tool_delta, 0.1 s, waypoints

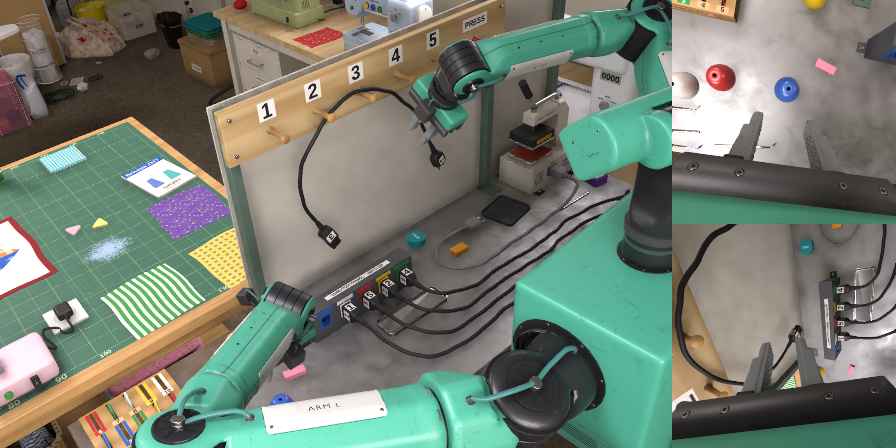R 102 665 1196, -34 82 46, 51 57 -65, 26. L -196 931 843, -21 94 27, 78 -1 63, 48. Base. Camera 1127, -6 59 81, 100 10 0

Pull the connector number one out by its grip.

R505552489498500500500 L500500500500499500500 B500501500
